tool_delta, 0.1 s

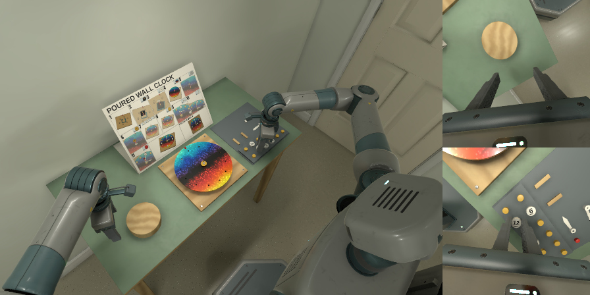R 244 940 691, 0 100 0, 7 0 100, 22. L -259 824 289, 0 100 0, 36 0 -93, 80. Base. Camera 980, 7 81 58, 100 -8 0

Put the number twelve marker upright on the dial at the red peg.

R551490483500499514489 L499500500500500500500 B500500500
